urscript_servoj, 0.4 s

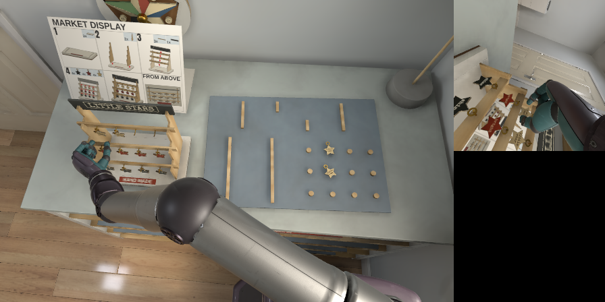R joints -63 80 12 60 39 -47 -111, 452 656 168, 94 2 -34, -1 100 3, 15, tips 16 26 125, 15 68 126, 7 44 67, -10 42 60, -22 40 54. Torso joints 896. Base. Camera 122 230 988, 38 7 -92, 9 -100 -4
servoj([-1.1009, 1.3960, 0.2064, 1.0480, 0.6831, -0.8165, -1.9376])
rq_move(215)
set_thumb([0.016, 0.026, 0.125])
set_index([0.015, 0.068, 0.126])
set_middle([0.007, 0.044, 0.067])
set_ring([-0.010, 0.042, 0.060])
set_little([-0.022, 0.040, 0.054])
set_torso([0.896])
set_base([0.000, 0.000, 0.0000])

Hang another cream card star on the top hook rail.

servoj([-1.0797, 1.3008, 0.1795, 1.2783, 0.6083, -0.9154, -1.8395])
rq_move(214)
set_thumb([0.015, 0.026, 0.124])
set_index([0.015, 0.067, 0.126])
set_middle([0.007, 0.045, 0.072])
set_ring([-0.010, 0.042, 0.063])
set_little([-0.022, 0.040, 0.057])
set_base([0.000, 0.000, -0.0001])
